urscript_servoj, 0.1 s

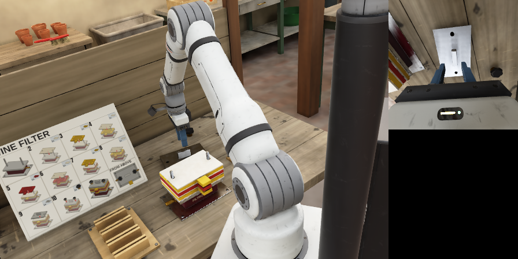R joints 46 46 92 0 42 -88, 472 -419 89, 0 1 -100, 68 -74 -1, 40. Torso joints 565. Base. Camera -66 512 771, 39 -76 -52, -91 -38 -14
servoj([0.7946, 0.8090, 1.6059, 0.0024, 0.7344, -1.5394])
rq_move(163)
set_torso([0.565])
set_base([0.000, 0.000, 0.0000])

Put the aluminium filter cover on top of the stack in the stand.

servoj([0.7922, 0.8518, 1.5908, 0.0021, 0.7077, -1.5499])
